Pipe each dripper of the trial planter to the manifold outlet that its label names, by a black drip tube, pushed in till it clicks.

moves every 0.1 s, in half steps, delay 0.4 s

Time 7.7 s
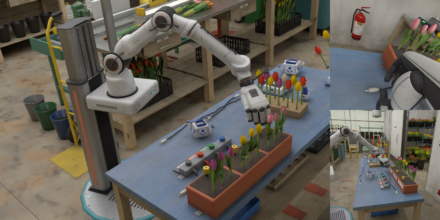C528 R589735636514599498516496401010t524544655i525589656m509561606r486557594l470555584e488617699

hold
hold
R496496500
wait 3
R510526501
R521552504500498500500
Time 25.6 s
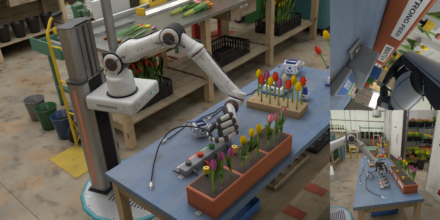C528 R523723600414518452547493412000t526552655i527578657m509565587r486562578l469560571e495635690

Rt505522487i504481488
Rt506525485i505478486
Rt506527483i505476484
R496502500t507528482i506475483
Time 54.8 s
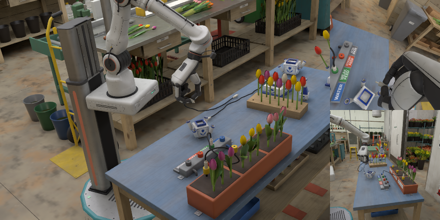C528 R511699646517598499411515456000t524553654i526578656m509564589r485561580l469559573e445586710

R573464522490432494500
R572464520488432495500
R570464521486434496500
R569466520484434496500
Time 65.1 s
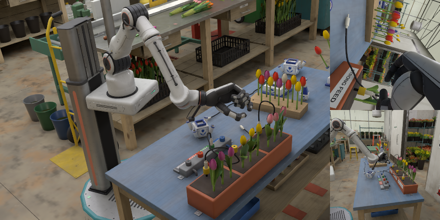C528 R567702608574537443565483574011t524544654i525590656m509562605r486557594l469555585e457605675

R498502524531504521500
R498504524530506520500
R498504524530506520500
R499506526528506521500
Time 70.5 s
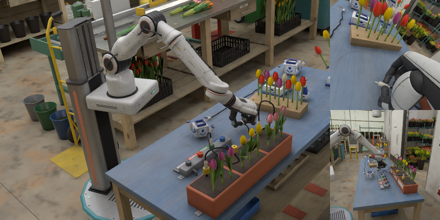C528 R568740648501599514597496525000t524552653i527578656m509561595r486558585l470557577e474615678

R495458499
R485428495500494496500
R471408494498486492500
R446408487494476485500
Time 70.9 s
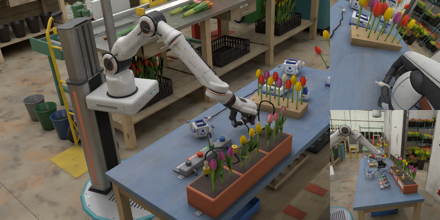C528 R568740648500599514597496525000t524552653i526578656m509562591r486559581l469559573e474615678

R426420481491466480500
R419442476489464477500
R418458474488464475500
R420470475489466474500
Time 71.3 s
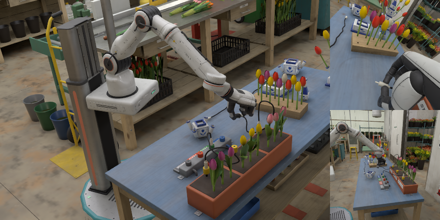C528 R565726647503599513595493529000t524552653i526578656m509563589r486560580l469560572e469608681

R424472473488468472500
R427478471486472471500
R428478464482474469500
R435480457480478465500
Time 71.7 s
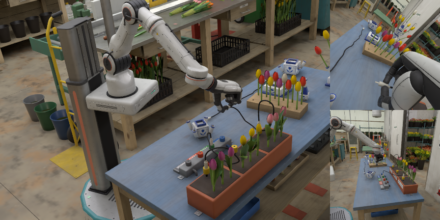C528 R550713642518598506583482553000t524552653i526578656m509563589r486560580l469560572e456600682

R444478447477480465500
R451480436473484465500
R455480427469486463500
R460482424468490461500
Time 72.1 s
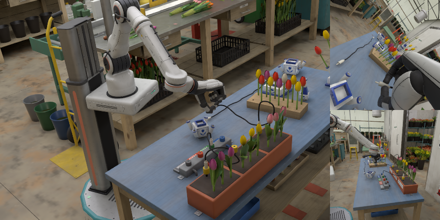C528 R535707635540592500564473572000t524552653i526578656m509563589r486560580l469560572e447597680

R464484419466494462500
R468490417464496463500
R470496418464498463500
R471508419463500464500
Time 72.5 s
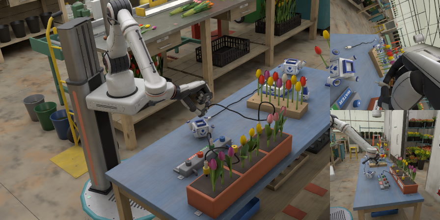C528 R525701621564576489546474585000t524552653i526578656m509563589r486560580l469560572e440598675

R474522427465502467500
R481546444471502475500
R489564465479502484500
R495564484489502493500
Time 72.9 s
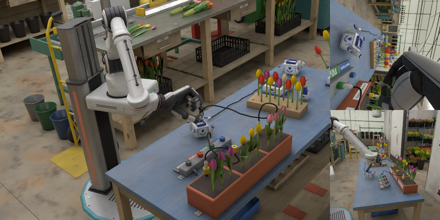C528 R519698602583550475536485592000t524552653i526578656m509563589r486560580l469560572e436604666

R497548499
R499524503t506526486r499501500
hold
R499498503500502500500
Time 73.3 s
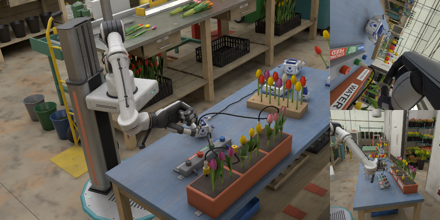C528 R515706589591527467535499594000t524552653i526578656m509563589r486560580l469560572e433615654

hold
hold
R499528503507502496500
R499556505513504490500
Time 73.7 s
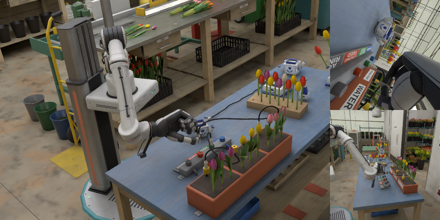C528 R515713588591525466535500594000t524552653i526578656m509563589r486561580l469560572e434619651

R499554505511504491500
R500528504
R500514504
R499512503
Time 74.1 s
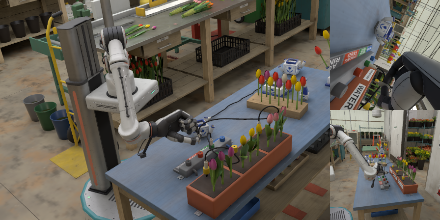C528 R515714588590525465536497593000t524552653i526578656m509563589r485561580l469560572e434621650

R499512503
R499508503
R499506503
R499504503
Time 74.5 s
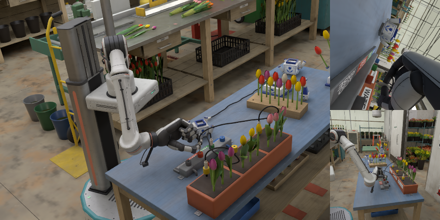C528 R515722588591523465538491592000t524552653i526578656m509563589r485561580l469560572e434627646

R499504503
hold
hold
hold
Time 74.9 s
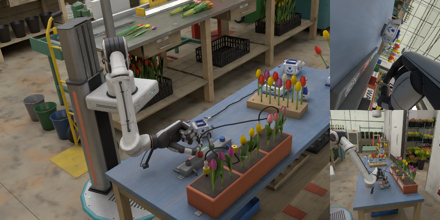C528 R515725588591523465538492592000t524552653i526578656m509563589r485561580l469560572e434629645

R498506501
R497512499501500502500
R497516499502500503500
R499518498502500503500
R499522498503500505500
R498526497t505525486i506474483
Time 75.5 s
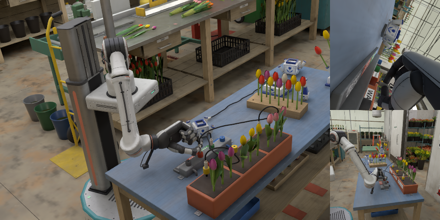C528 R515726588591523465538492592000t524553653i526579656m509563589r485561580l469560572e434629645

R498526497500500504500
R497524495
R497522495
R498522497
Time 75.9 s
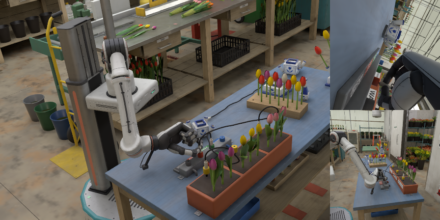C528 R515728588590526466538492592000t523553653i526579656m509563589r485561580l469560572e434630645

R499514498
R501508502
hold
hold
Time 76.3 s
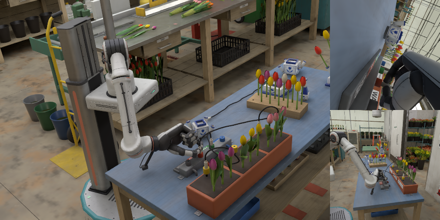C528 R515729588590528466538492592000t520555652i526580656m509563589r485561580l469560572e435631645

R498500501
R499492503
hold
R498494501
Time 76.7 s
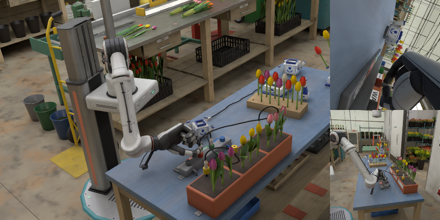C528 R515729588589529466538492592000t520554652i526580656m509563589r485561580l469560572e435630645

hold
hold
R499498503
hold
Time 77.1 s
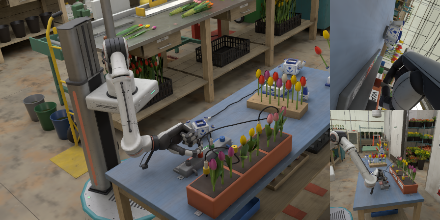C528 R515729588589529466538492592000t521554653i526579656m509563589r485561580l469560572e435630645

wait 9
Rr501500500
Rt505520490i505478487l499500500
Rt502508497i502491496
Rt500499500i500499500
Ri500501500
Rt501499499i500501499
Rt501499499i500502499
Rt501495500i499505499m500500502r500499501l500499501
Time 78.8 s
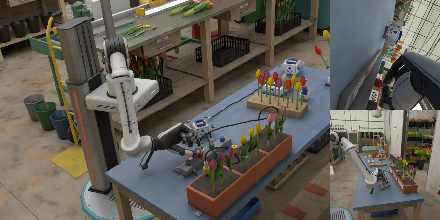C528 R515729589590528466538492592000t520552653i526580657m509563589r486561580l468560572e435630645

Rt502491502i498509500m500499508r499500505l502496504
Rt503493502i499507500m500498510r499498505l501499504
Rt502498501i500503500m500499510r500497509l502498508
R497498502m500500507r500498507
R482492508m500500503r500499506l501500502
R459486517m500500503l500500503
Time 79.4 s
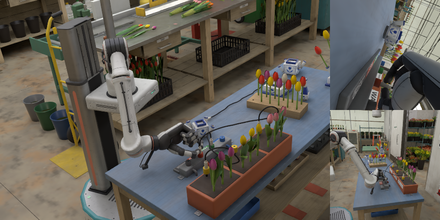C528 R515729588590528466538492592008t522546653i525587656m509563593r486560582l468558574e435630645

R430476527r500500503
R408468540501498502500
R423462566505482509500l501500502
R456460591510464517500
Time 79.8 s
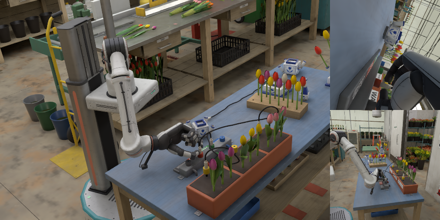C528 R513728589589528466538492592011t524544654i525590656m509562603r486557591l470556581e434629645

R502466598512452528500
R538474593511446535500
R560480590510446541500
R567482591507446544500
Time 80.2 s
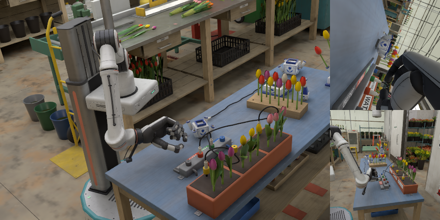C528 R497723598590531470534492594011t524544654i525590656m509561605r486557594l470556584e426620650

R570484591501448546500
R569486590497452546500
R568486592491456547500
R568488592485460546500
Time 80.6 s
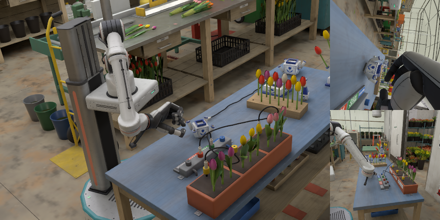C528 R502718620584553505501488599011t524544654i525590656m509561605r486557594l470556585e435613657

R563490593480462544500
R558494591477464544500
R556500595473466541500
R554508596469468539500
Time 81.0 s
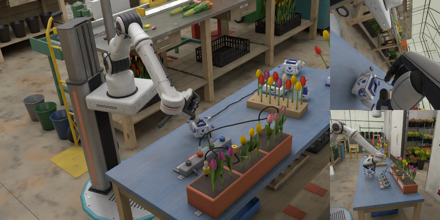C528 R515717640554579529471485595011t524544654i525590656m509561605r486557594l470556585e453610666

R549520596466470536500
R545536592463472531500
R532564571469478523500
R519582544480486514500
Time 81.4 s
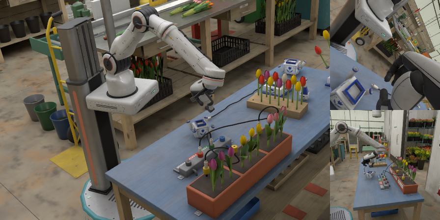C528 R527717660516596523451487586011t524544654i525590656m509561605r486557594l470556585e469610680

R505578520491494505500
R501556506499498498500
R497528499
R497508499
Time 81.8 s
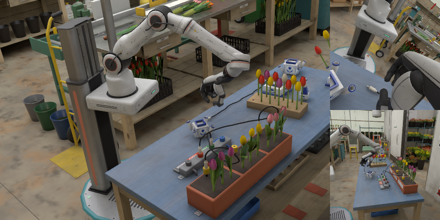C528 R535725677489599498436494576011t524544654i525590656m509561605r486557594l470556585e485616695

hold
hold
hold
hold
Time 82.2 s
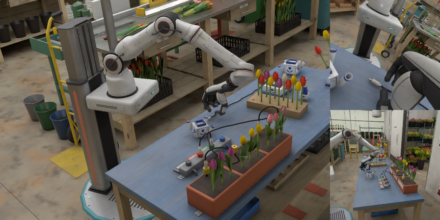C528 R537739680485599493433495574011t524544654i525590656m509561605r486557594l470556585e490623696

hold
R499498498
hold
hold
hold
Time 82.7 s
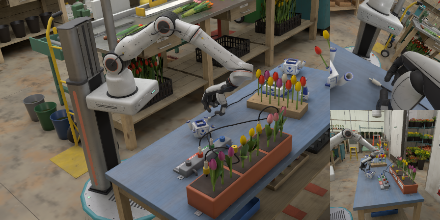C528 R536739680486599494433496574011t524544654i525590656m509561605r486557594l470556585e490622696

R478512499502504499500
R461526497502508499500
R463530496
R480524498
R493520500
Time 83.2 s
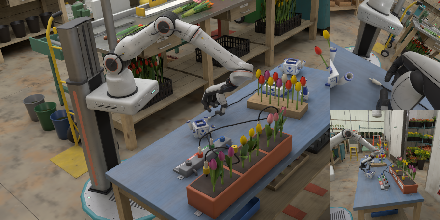C528 R537739680486599494433496575011t524544654i525590656m509561605r486557594l470556585e490622696

R497516499
R498508501
hold
hold
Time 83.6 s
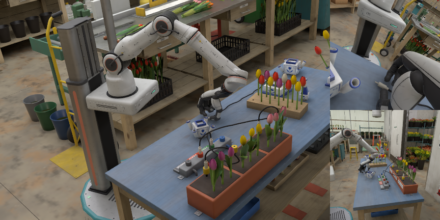C528 R530745680486599495436495577011t524544654i525590656m509561605r486557594l470556585e489621694

R497500499500500500500t500504501i500495500
hold
R497500502i500495500
Rt500502500i500495500
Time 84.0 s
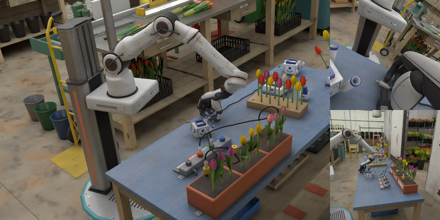C528 R530747679487599495436496577011t524544654i525590656m509561605r486557594l470556585e489622694

Rt500502500i500495500
Rt500502500i501495500
Rt500503501i501495500
Rt500503501i501495500
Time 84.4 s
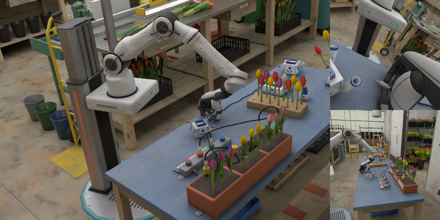C528 R530747679487599495436496577004t524548654i525585657m509561605r486557594l470556585e489622694

Rt501504498i501495497m500500499r500500499l500500499
Rt502514493i503486491m500500496r500500496l500500497
R497492499t504524486i505477484m500499495l501500496
R497480499t504526485i505476483m500500495r500500496l501501496
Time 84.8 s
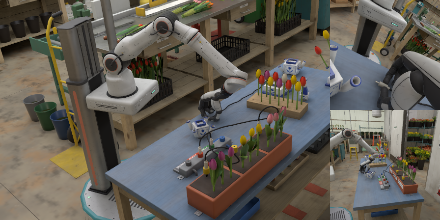C528 R530747679487599495436496577000t524550655i526580657m509561605r486557594l470556585e489622694

R497468499t504527485i504475483m500500495r500500496l501501496
R498464501m500500496r500500496l501501497
R498476501m500500496r500501496l500501497
Rm500500496r500501496l500501497
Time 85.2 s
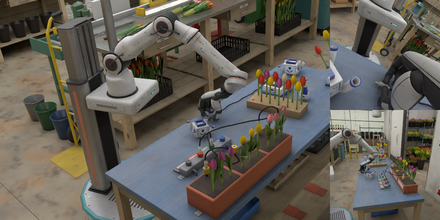C528 R530746679487599495436496577000t524552653i527578656m509561601r486557590l470556581e489622694

R497498499m500500496r500501496l500501497
Rm500501496r499501496l500501497
R499494498
R499478498m500502498r499502498l500501498
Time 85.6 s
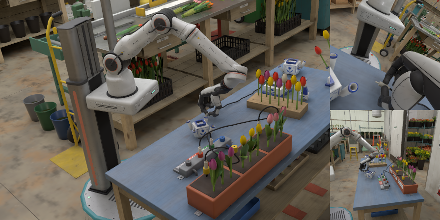C528 R530740680487599495436496577000t524553653i527578656m509561596r486557586l470557577e487618695

R496456498
R486428487503504498500
R473406474509506495500m500501499r500502499
R456400452516512491500
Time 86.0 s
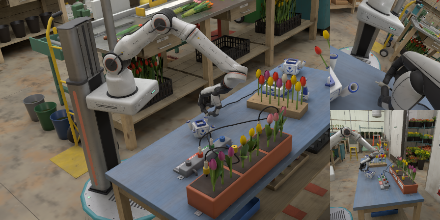C528 R530739679487599495436495577000t524553653i527578656m509562590r486558581l469559573e487618695

R438406434519516489500
R426416421520520483500
R420424415522522478500
R419434413521522476500
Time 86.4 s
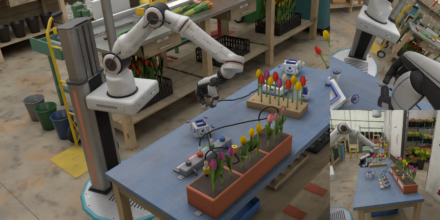C528 R527723676490599499438495579000t524553653i527578656m509564589r486561580l469559572e480610695

R422440411516524472500
R430446409513528467500
R444450405510528462500
R470456397505530458500
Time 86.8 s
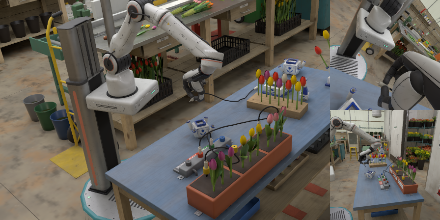C528 R512705660506599514450491586000t524553653i527578656m509564589r486561580l469559572e463600688

R501462395502532455500
R531472394498532453500
R551480396496530454500
R563484398496530454500
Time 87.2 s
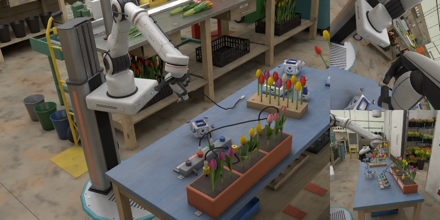C528 R500693640536591519466494594000t524553653i527578656m509564589r486561580l469559572e447596682

R569486400496530454500
R574490401494530455500
R579494401495530456500
R580500402495530456500
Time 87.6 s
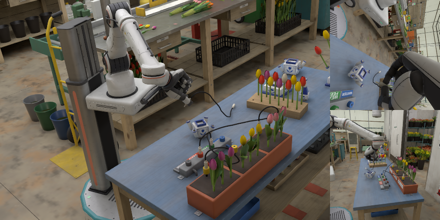C528 R509686616567573507488502599000t524553653i527578656m509564589r486561580l469559572e440600672

R580508402495532456500
R577522406495532459500
R577538411496530461500
R560560432496524470500t506527485i505475484
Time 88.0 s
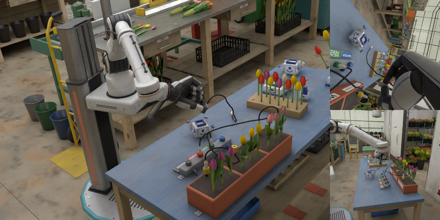C528 R526683593587548490510504599000t524553653i527578656m509564589r486561580l469559572e441610661

R539574456497518479500
R518568480
R507552496497506495500
R502528503
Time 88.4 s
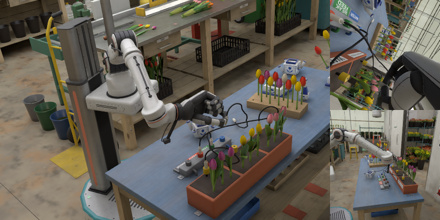C528 R543688572593523471530501595000t524553653i527578656m509564589r486561580l469559572e444625650

hold
hold
R500498504501500502500
hold
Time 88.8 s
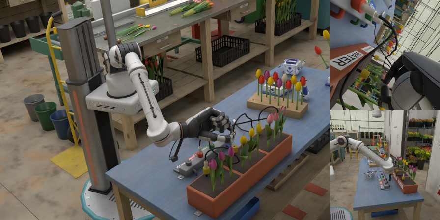C528 R546701567592515465536500593000t524553653i526578656m509564589r486561580l469559572e447637645

hold
hold
hold
hold
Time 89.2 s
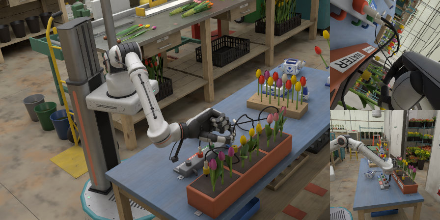C528 R546701568592516465536500593000t524553653i526578656m509564589r486561580l469559572e447637645

R500496504
hold
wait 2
R499510503504502491500
R502520503509502483500
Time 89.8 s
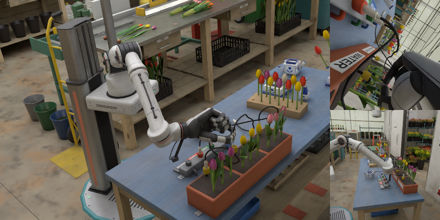C528 R547701568592516465536500593000t524553653i526578656m509564589r486561580l469559572e447636645

R503524505508500486500
R502516503
R499510503
R498508504t504527485i506473483
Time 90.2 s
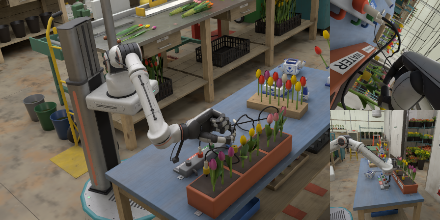C528 R547703568592513464537496593000t524553653i526578656m509564589r486561580l469559572e448637645

R498506504
R499506503
hold
Rt505528484i506473481
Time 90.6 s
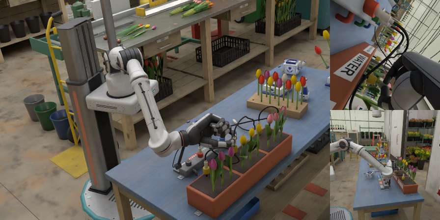C528 R547706568593510464536492593000t524553653i526578656m509564589r486561580l469559572e448643643

R499498503
hold
hold
hold
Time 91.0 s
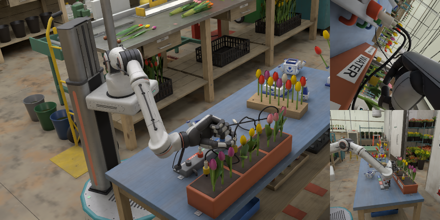C528 R547707568593510465536492593000t523553654i526578657m509564589r486561580l469559572e448644643

R500504500
R500510500
R497516499
R498518497
